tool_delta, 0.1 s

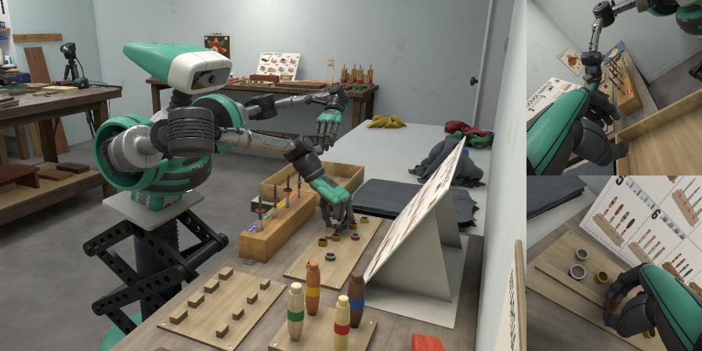R 187 498 1084, 0 100 0, 89 0 -46, 17, tips 15 31 124, 24 63 125, 6 63 125, -10 40 64, -21 39 58. L 182 375 1399, -13 94 -32, 35 34 87, 34, tips 15 -22 125, 21 -71 125, 4 -71 126, -12 -72 122, -27 -74 109. Base. Camera 524, 0 32 95, 100 0 0

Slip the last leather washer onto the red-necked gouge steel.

R502496480500500499485t500504499i500498500m500498500r500500498l500500498 L500500500500500500499t500500500i500500500m500500500l500500500
